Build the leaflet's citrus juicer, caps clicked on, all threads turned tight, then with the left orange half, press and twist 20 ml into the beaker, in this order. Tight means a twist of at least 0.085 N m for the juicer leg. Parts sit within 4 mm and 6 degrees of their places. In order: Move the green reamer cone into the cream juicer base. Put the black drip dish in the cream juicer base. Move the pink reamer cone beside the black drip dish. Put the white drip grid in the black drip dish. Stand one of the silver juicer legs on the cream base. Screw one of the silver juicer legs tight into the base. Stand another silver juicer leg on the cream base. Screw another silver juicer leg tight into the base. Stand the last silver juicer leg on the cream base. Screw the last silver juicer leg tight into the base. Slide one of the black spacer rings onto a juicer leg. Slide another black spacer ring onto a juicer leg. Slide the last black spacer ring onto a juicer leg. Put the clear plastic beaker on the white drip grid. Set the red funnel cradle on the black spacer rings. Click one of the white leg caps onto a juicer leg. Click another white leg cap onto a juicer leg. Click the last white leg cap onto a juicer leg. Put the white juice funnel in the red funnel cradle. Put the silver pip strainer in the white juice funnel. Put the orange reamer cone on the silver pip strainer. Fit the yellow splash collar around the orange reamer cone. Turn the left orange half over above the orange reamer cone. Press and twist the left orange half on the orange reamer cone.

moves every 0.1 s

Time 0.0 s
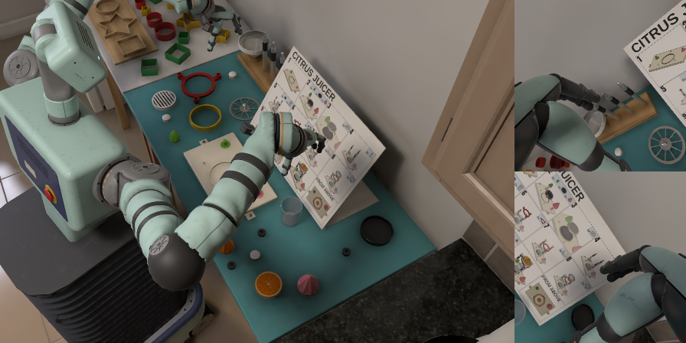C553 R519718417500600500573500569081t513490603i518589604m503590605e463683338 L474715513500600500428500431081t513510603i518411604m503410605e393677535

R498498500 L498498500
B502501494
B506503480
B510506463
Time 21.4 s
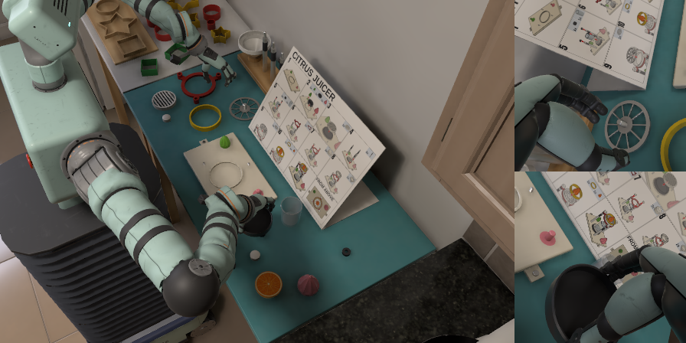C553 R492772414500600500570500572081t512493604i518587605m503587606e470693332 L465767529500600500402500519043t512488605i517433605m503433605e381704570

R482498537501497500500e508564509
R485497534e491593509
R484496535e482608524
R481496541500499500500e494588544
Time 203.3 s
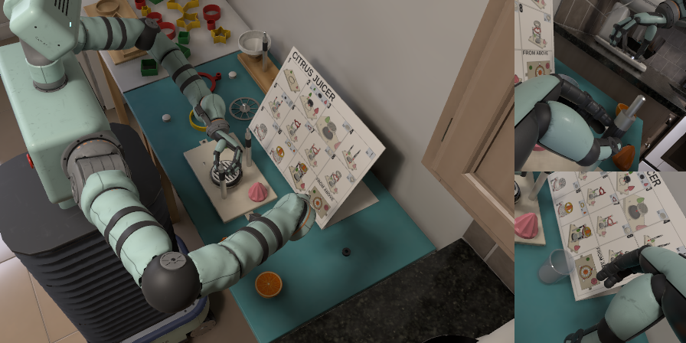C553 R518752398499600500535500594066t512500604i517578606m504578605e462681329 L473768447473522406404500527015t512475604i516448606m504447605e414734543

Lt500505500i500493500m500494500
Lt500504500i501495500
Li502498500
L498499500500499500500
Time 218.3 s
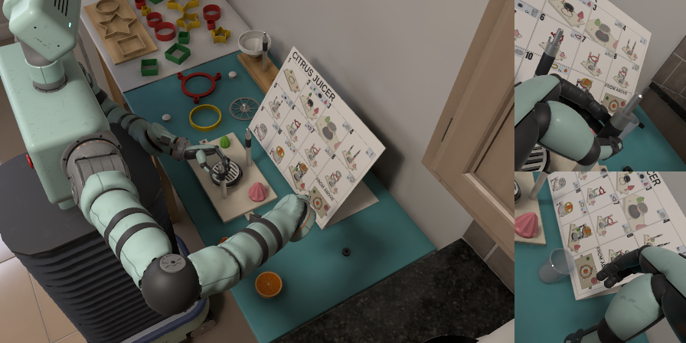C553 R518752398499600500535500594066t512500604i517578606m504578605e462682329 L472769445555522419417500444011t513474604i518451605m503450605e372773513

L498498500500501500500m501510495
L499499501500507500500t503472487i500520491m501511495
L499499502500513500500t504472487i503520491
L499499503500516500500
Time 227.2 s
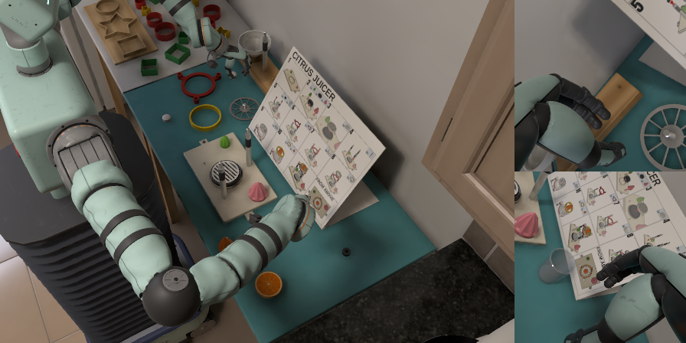C553 R518752397499600500535500594066t512500604i517578606m504578605e462687326 L480768537500600500408500460028t513481605i518440605m503441605e407677556

L503492507500503500500
L508486516500506500500
L513480525500508500500
L517475531500511500500
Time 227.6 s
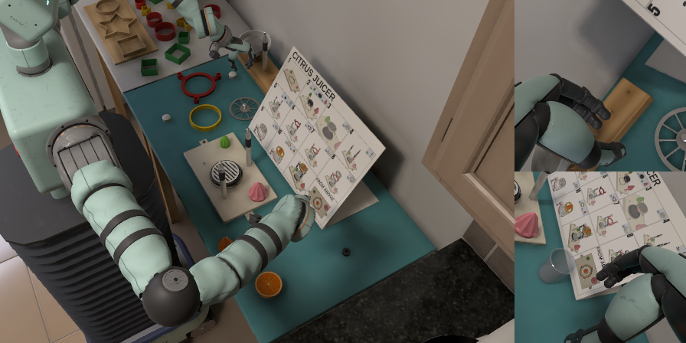C553 R518752397499600500535500594066t512500604i517578606m504578605e462687326 L484763543500600500405500468028t513481605i518440605m503441605e407673556

L519473534500512500500
L520471534501512499500e502493498
L521469534501512499500e494515508
L520472535500512500500
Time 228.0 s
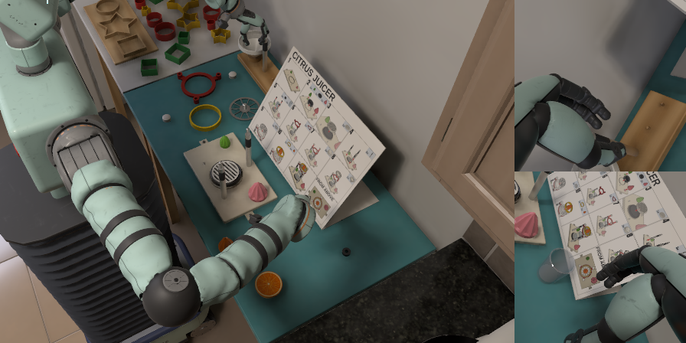C553 R518752397499600500535500594066t512500604i517578606m504578605e462687326 L494751558500600500401500485028t513481605i518440605m503441605e406670556

L518480535500513500500
L516489531500512499500
L510504519500507499500
L503514507
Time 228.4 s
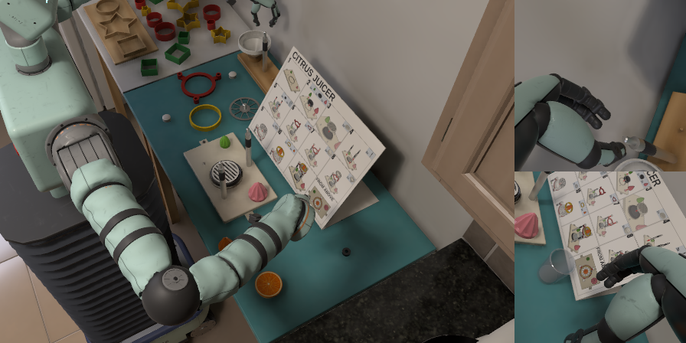C553 R518752398499600500535500594066t512500604i517578606m504578605e462687326 L501747570500600499400500501028t513481605i518440605m503441605e409684555

L499510501501501499500
hold
L498499500
hold
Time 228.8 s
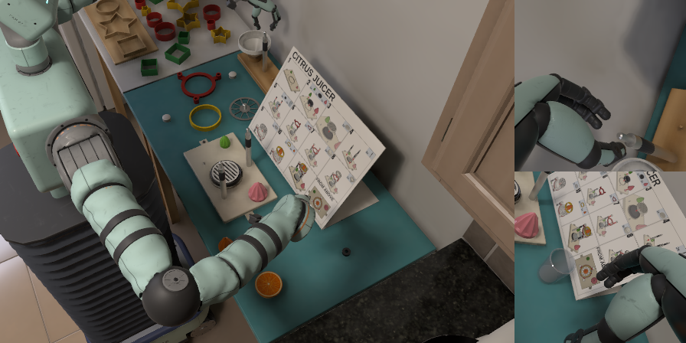C553 R517752397499600500535500594066t512500604i517578606m504578605e462687326 L501750571501600500400501502028t513481605i518440605m503441605e410686555

L499500500
L499507500
L498515499
L498519499
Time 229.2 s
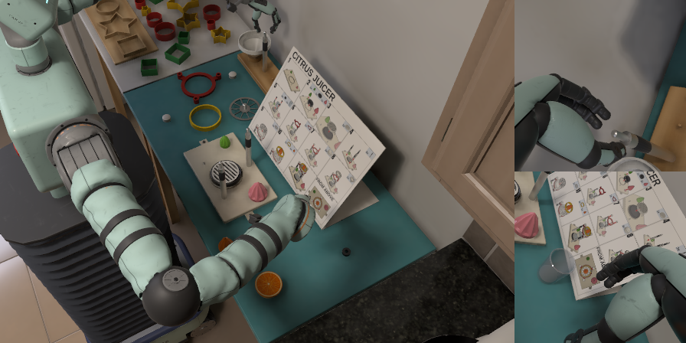C553 R518752397499600500535500594066t512500604i517578606m504578605e462687326 L501754571500600500400500502028t513481605i518440605m503441605e410689554

L498521499
L498519500
L498517500501500501500
L498515500
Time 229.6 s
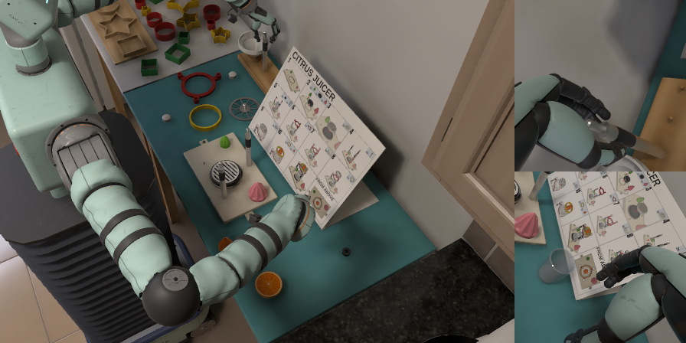C553 R518752397499600500535500594066t512500604i517578606m504578605e462687326 L501763571500600500400500502028t513481605i518440605m503441605e412695552

L499511499
L498505500
hold
hold
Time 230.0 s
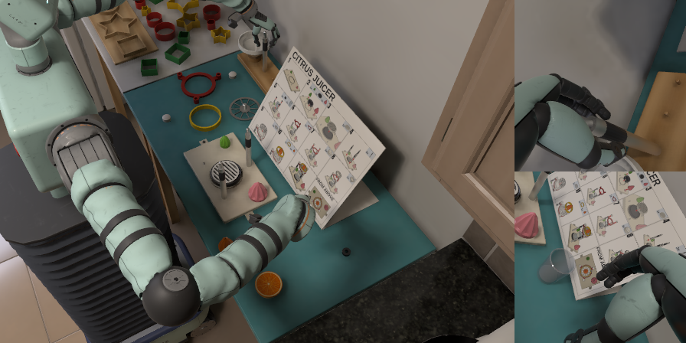C553 R518752397499600500535500594066t512500604i517578606m504578605e462687326 L501766571499600500400499502028t513481605i518440605m503441605e413698551

Lt500497500i500503500m500503500
Lt500495500i500505500m500505500
Lt500495500i500505500m500506500
Lt500495500i500506500m500506500
Lt500496500i500506500m500505500
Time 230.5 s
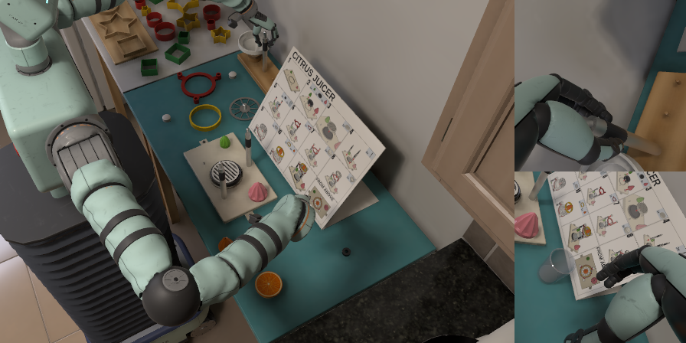C553 R518752397499600500535500594066t512500604i517578606m504578605e462687326 L501766571499600501400499502017t513476605i518446606m503447606e413698551

Lt500496500
Lt500497499i500503499m500502499
Lt500493498i500505498m500502499
Lt501490496i499507497m500503498
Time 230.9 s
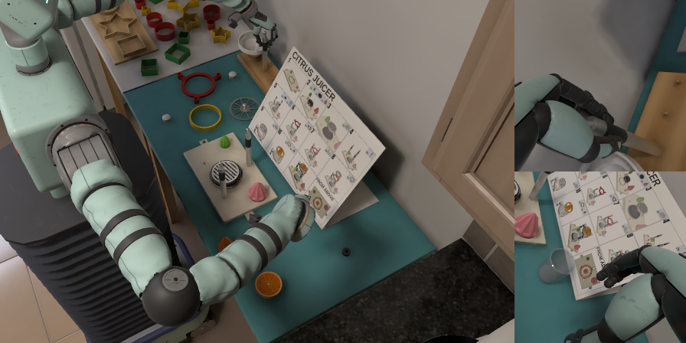C553 R518752397499600500535500594066t512500604i517578606m504578605e462687326 L501766571499600501400499502011t513473604i518449605m503451605e413698551

L499492500t501490497
L499484499t501490497i499508498m501503499
L498479499e498484505
L497477498t501490497e497480505
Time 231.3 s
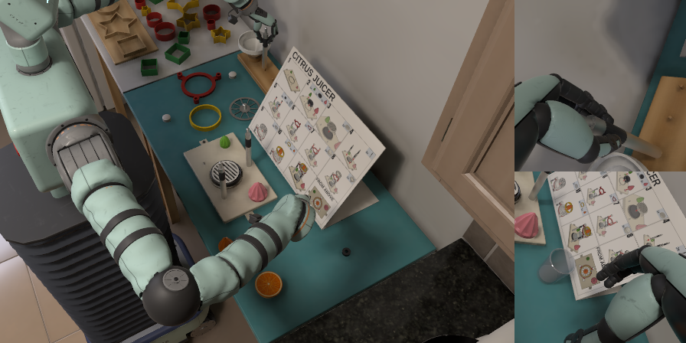C553 R518752397499600500535500594066t512500604i517578606m504578605e462687326 L501761570500600501400500502009t513472604i517449606m504451605e412693552

L492479485500498500500t501489497i500509497m500503499
L485484470500497500500
L480491460500496500500
L478495455499495500500
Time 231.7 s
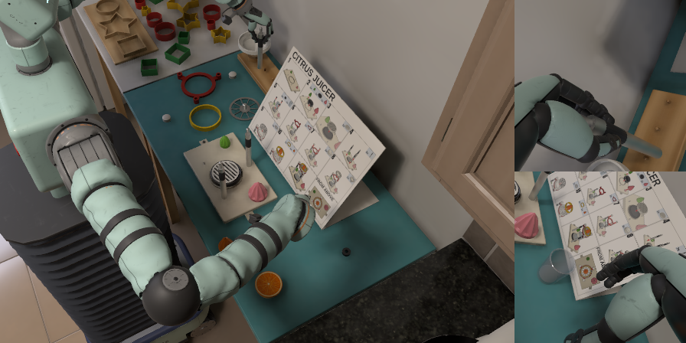C553 R517752398499600500535500594066t512500604i517578606m504578605e462687326 L496755559500600501400500497009t513472604i518450606m504451605e408677556

L476497453499496500500e502464494
L475499452499496501500e498479497
L476499452499495501500
L477499453499495501500t502490497i499507497
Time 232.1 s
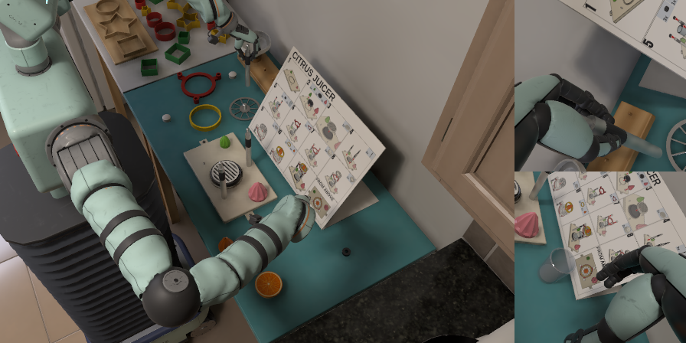C553 R518752397499600500535500594066t512500604i517578606m504578605e462687326 L486755539500600501401500490009t513472604i518450606m503451605e406667555

L477497454500496500500
L478497454500496500500
L478498453499495500500
L478498453499495500500
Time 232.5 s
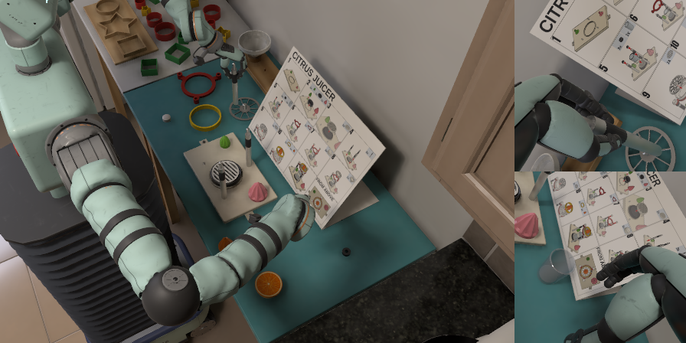C553 R517752397499600500535500594066t512500604i517578606m504578605e462687326 L477754518500600500401500483009t513472604i518449605m503452605e407669555

L478498454500496500500e518501487
L478498454500496500500e522500483
L478498454499495500500e524501480
L478498454499495501500
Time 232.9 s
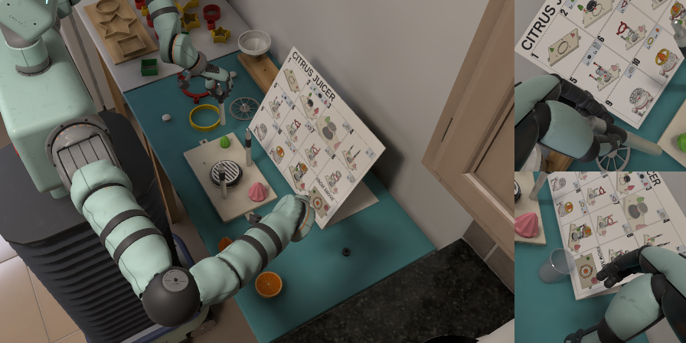C553 R518752397499600500535500594066t512500604i517578606m504578605e462687326 L468754498501600500403501476009t513472604i518449605m503452605e416670548

L477498454500495501500
L477500455500495500500
L479507458500496500500
L482515464500497500500e526513462
